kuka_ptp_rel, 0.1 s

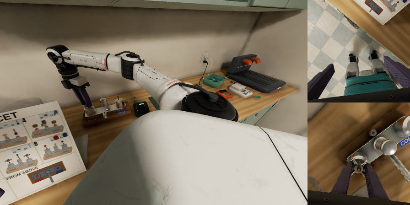R joints 92 40 -83 54 -94 97 108, 593 -377 121, 0 0 -100, -100 9 0, 33. L joints 126 19 -81 103 -51 100 -90, 304 29 324, 0 0 -100, 0 -100 0, 128. Torso joints 391. Base. Head -71 39. Camera 97 -81 491, 25 -73 -63, -95 -32 0

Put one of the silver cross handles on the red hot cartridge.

R: PTP_REL {A1 0.00, A2 -0.02, A3 -0.01, A4 -0.05, A5 0.00, A6 0.00, A7 -0.03}
R: GRIP(0.0)
